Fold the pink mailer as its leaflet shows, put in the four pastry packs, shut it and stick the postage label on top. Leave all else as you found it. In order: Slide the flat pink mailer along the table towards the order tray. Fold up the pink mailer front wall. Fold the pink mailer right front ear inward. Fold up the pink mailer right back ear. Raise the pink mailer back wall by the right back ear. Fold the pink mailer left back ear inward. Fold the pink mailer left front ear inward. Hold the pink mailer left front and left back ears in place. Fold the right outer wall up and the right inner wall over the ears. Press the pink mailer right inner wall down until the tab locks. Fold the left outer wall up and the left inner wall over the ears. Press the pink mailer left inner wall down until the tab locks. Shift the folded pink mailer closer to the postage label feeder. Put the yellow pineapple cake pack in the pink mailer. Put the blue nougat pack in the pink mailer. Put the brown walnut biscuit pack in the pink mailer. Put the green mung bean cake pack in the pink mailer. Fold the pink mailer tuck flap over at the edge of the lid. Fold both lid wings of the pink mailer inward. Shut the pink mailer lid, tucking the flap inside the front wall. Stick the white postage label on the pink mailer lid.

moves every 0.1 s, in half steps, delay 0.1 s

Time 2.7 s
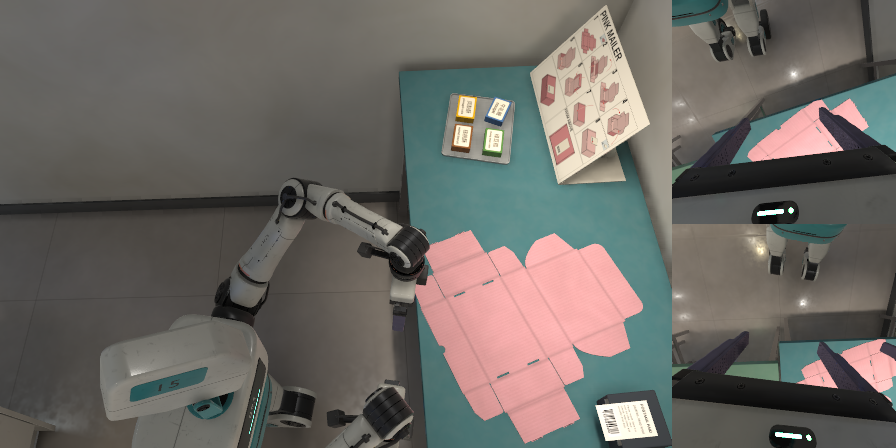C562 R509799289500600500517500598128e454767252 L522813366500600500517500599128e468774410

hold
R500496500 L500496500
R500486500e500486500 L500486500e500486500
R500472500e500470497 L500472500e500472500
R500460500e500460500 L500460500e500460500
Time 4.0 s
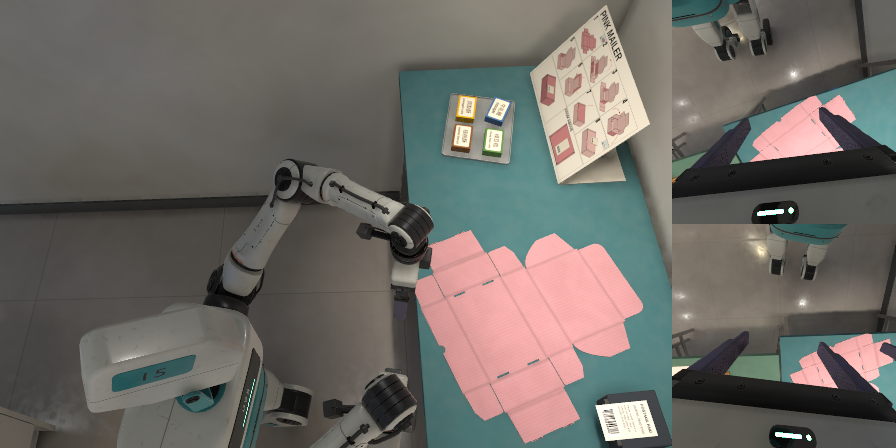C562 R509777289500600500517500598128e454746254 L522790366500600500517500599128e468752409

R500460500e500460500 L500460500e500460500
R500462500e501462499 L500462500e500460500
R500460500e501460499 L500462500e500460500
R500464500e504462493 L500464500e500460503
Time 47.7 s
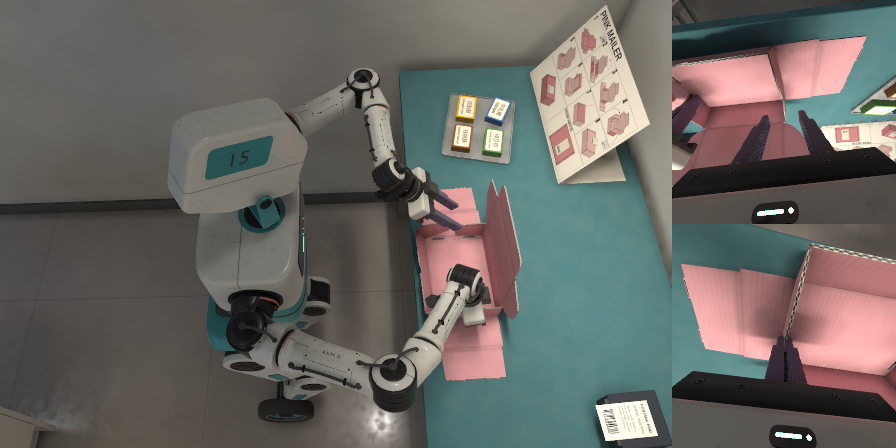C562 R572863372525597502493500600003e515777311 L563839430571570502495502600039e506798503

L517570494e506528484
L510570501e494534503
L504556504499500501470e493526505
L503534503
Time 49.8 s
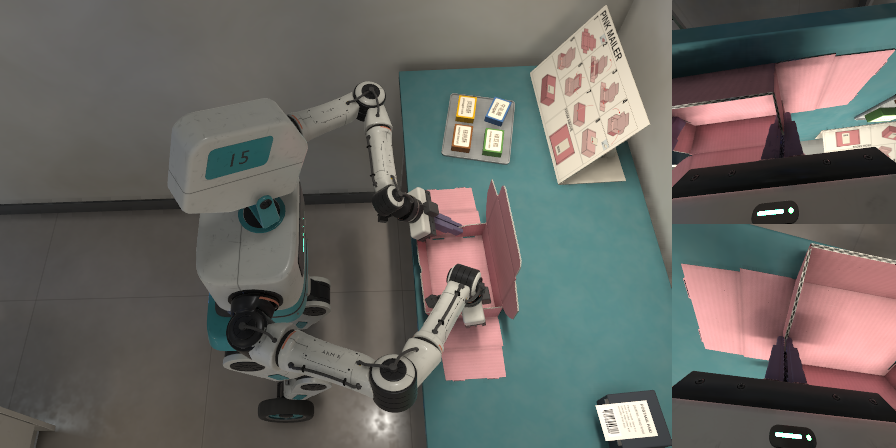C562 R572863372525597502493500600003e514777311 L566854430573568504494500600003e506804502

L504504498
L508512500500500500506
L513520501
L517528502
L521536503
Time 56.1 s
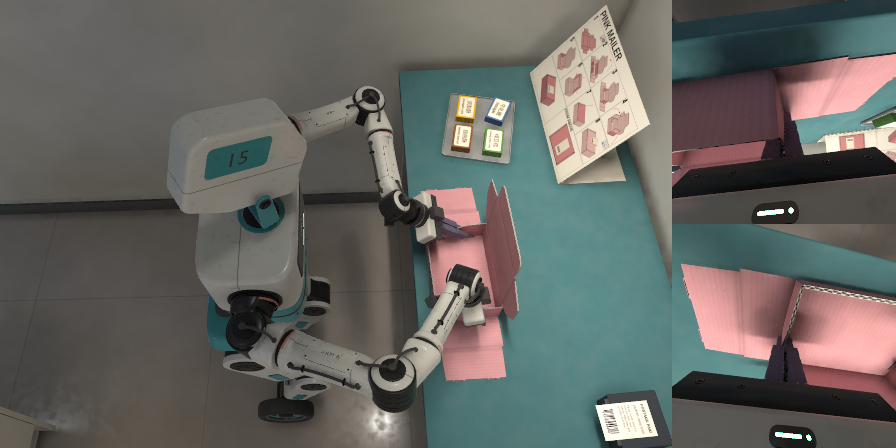C562 R573863372526597502493500600003e514778311 L570860430574568504495500600003e506808501

hold
L506504500500500500500
hold
hold
L503504500
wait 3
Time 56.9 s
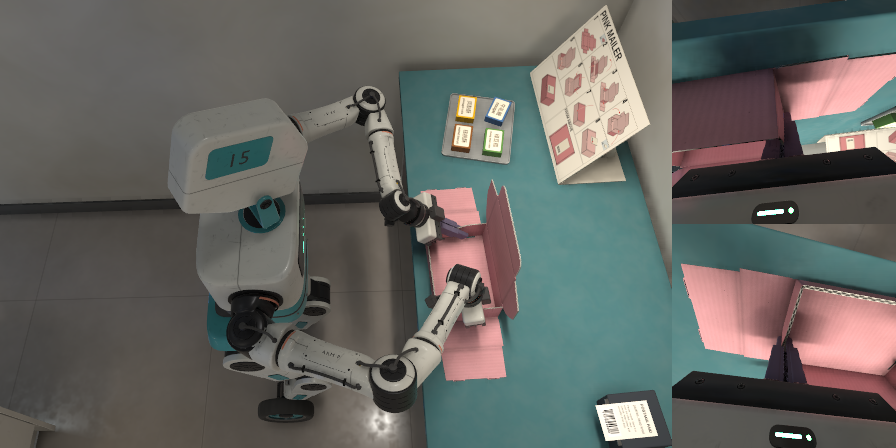C562 R573863372526597502493500600003e514777311 L570860430573568504495500600003e506808501

L503504500500500500506
hold
hold
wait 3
L501498499
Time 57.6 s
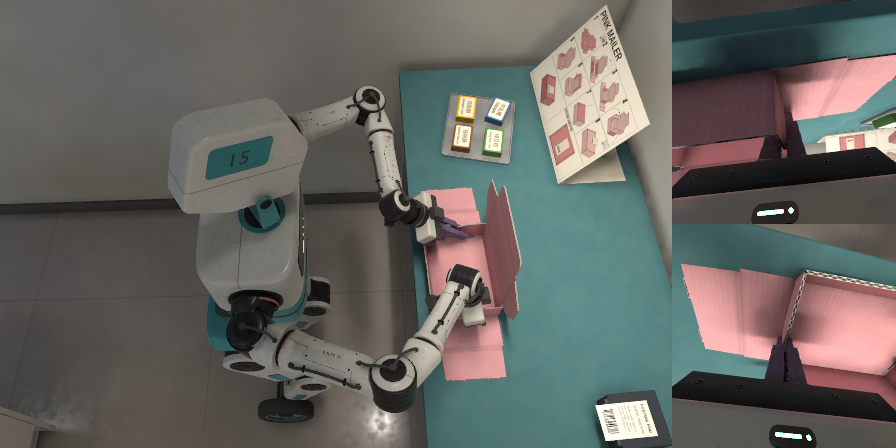C562 R573863372526597502493500600003e514777311 L570861430573568504495500600007e506808501

L494490497
L489480498
L484472499
L486474498
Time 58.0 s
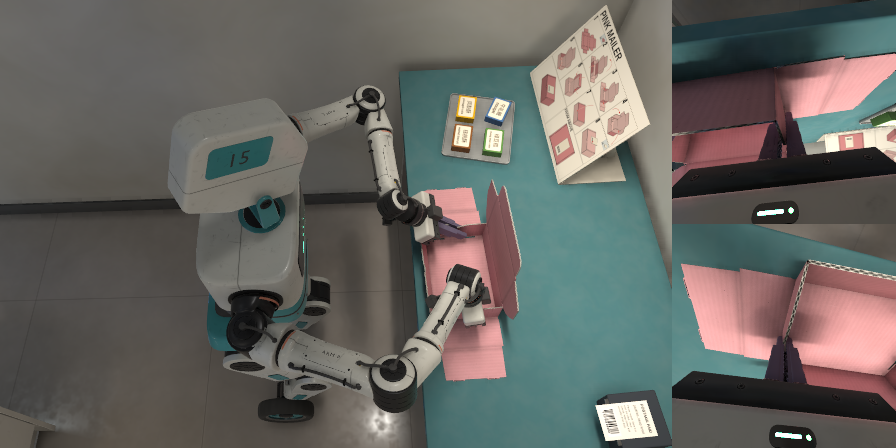C562 R573863372526597502493500600003e514777311 L568857430573568504495500600007e506807501

L493486499
hold
hold
L503504500501500501497
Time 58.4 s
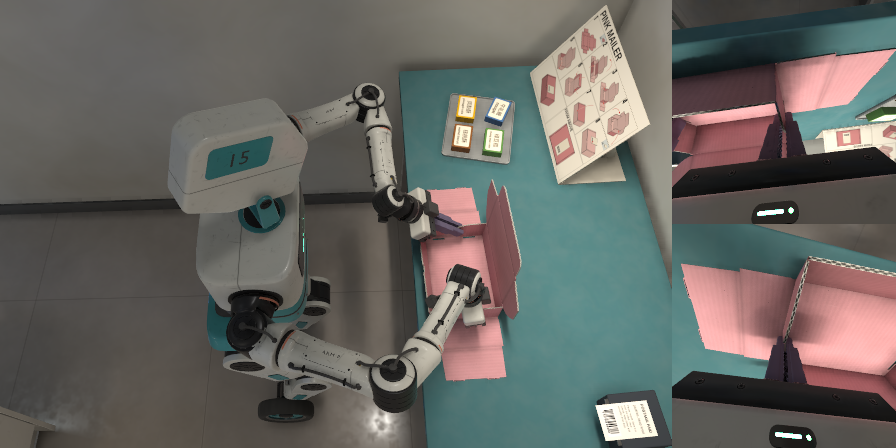C562 R573863372526597502493500600003e514777311 L566854430573568504495500600007e506806502

hold
hold
L504502498499500501500
L504504498
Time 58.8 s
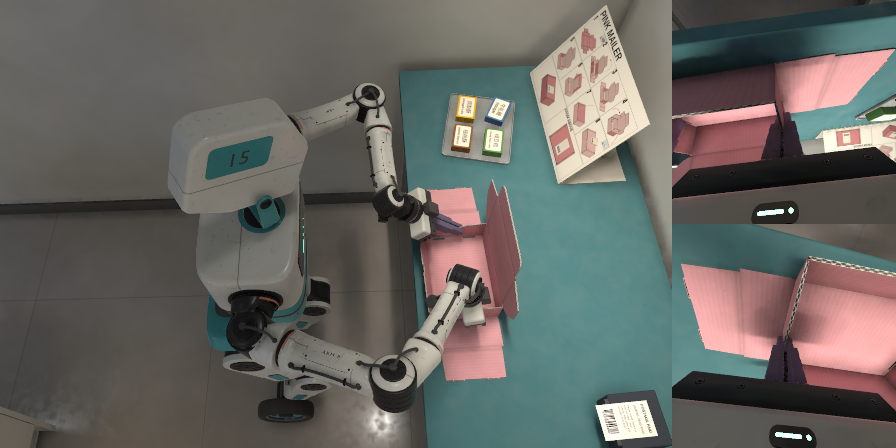C562 R573863372526597502493500600003e514777311 L566854430573568504495500600003e506806502

L508510500
L513518501
L516526501
L518534501
L517538499
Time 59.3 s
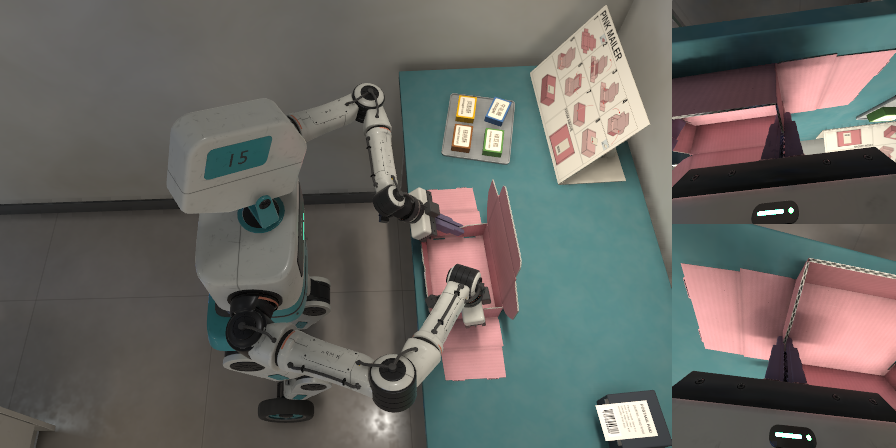C562 R573863372526597502493500600003e514778311 L567855430573568503495500600003e505807502

L514538499
L517540499
L517540499e501512493
L513534498e503506494
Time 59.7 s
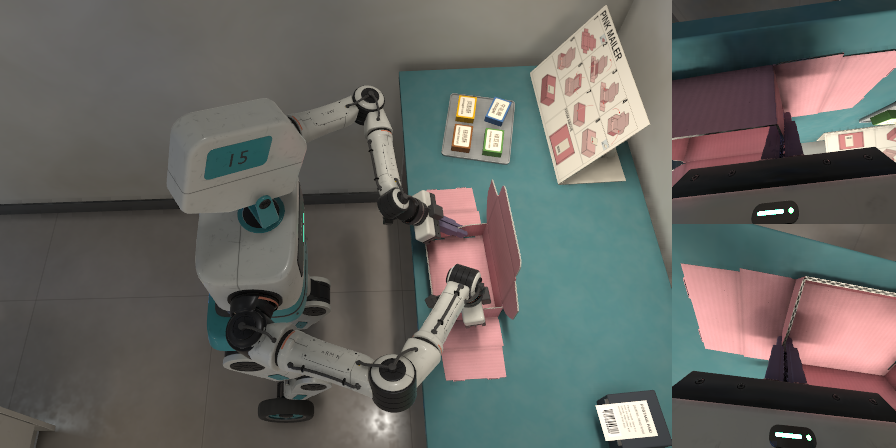C562 R573863371526597502493500600003e514778311 L570859430573568504495500600003e506808501

hold
hold
hold
R497516500499498504490
R497502500499498504523
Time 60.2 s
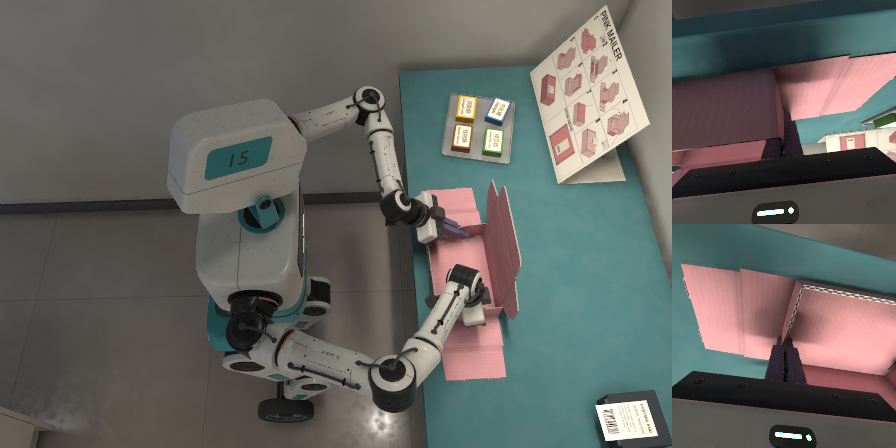C562 R573863371526597502493500600003e514778311 L571860430573568504495500600003e506808501

R497500500
hold
hold
hold
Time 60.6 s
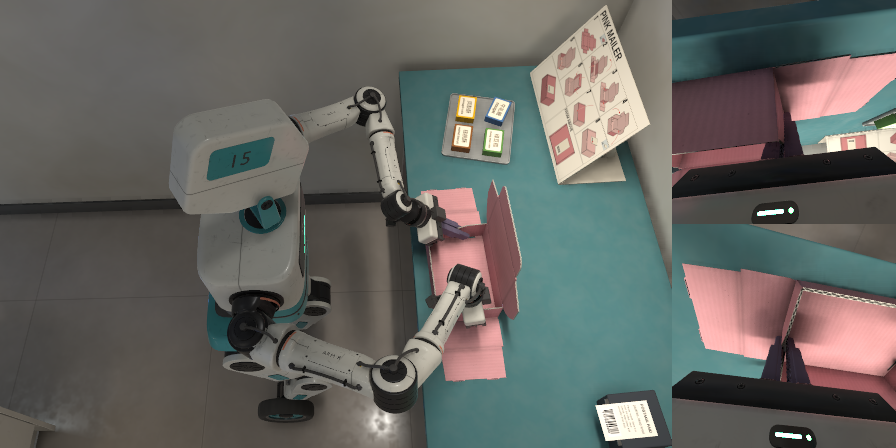C562 R572862371525597502492500600026e514778311 L571861430573568504495500600003e506808501

hold
R501498499
R497476500
R493448499500500500492
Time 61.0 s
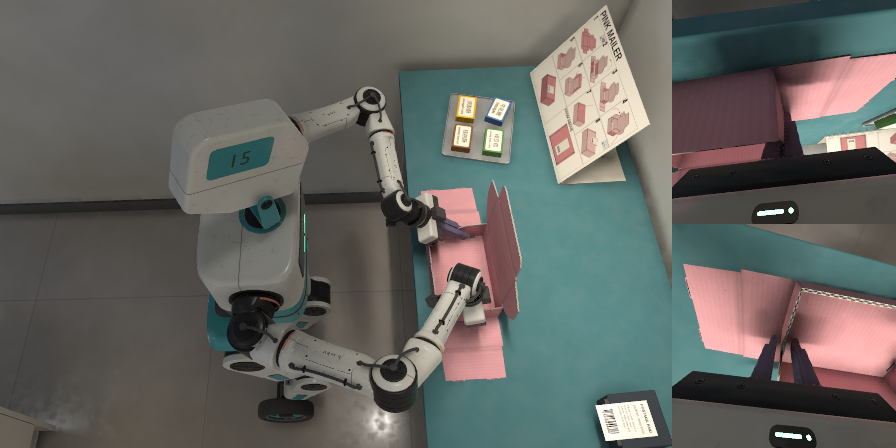C562 R572862371524597501492500600026e514777310 L571861430573568504495500600003e506808501

R490420496e484458488
R485404489503502500483e477452478
R487412469517506502500e461470445
R491436445533512506493
